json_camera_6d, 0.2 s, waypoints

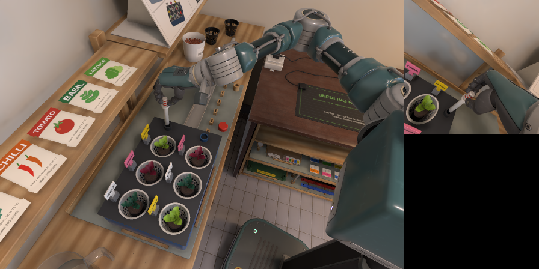R -107 -101 676, -32 47 82, -89 -44 -10, 8, tips 15 36 124, 24 59 125, 6 58 125, -10 43 56, -22 42 51. Base. Camera 731, 5 -59 -81
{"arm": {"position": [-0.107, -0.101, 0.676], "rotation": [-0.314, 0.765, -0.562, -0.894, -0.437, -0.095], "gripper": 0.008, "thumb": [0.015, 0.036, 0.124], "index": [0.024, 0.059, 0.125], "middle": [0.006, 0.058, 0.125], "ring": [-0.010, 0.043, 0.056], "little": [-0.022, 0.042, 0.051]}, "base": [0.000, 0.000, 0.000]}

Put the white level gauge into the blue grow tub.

{"arm": {"position": [-0.107, -0.098, 0.678], "rotation": [-0.314, 0.769, -0.557, -0.898, -0.431, -0.088], "gripper": 0.000, "thumb": [0.016, 0.051, 0.119], "index": [0.022, 0.051, 0.122], "middle": [0.006, 0.051, 0.122], "ring": [-0.010, 0.043, 0.056], "little": [-0.022, 0.042, 0.050]}, "base": [0.000, 0.000, 0.000]}
